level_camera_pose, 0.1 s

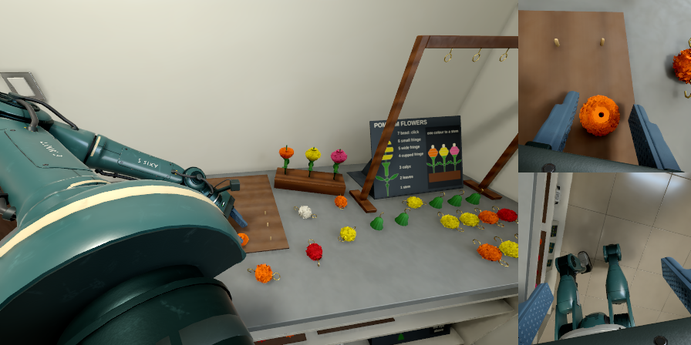R 380 123 -5, 0 100 0, 58 0 -82, 110. L -55 452 388, 58 81 -8, -14 0 -99, 52. Base. Head 55 32. Camera 497, 0 54 84, 100 0 0
R595531249500600500558500418110 L486613347558581492486500401052 B500500500 E500500

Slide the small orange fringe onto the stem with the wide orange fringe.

L486618347558581493489500401052
